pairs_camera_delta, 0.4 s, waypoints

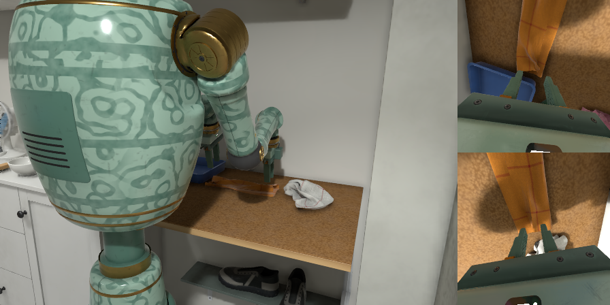R 143 85 1189, 4 92 38, 39 -37 84, 28. L -56 32 1237, 8 90 43, -39 43 -82, 45. Base. Camera 440, 1 -97 -25

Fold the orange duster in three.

R: position x=+2 y=+33 z=+12 rotation rx=-0.1 ry=+0.0 rz=-0.1 | L: position x=+0 y=+0 z=+0 | base forward=+0 left=+0 turn_left=+0.0
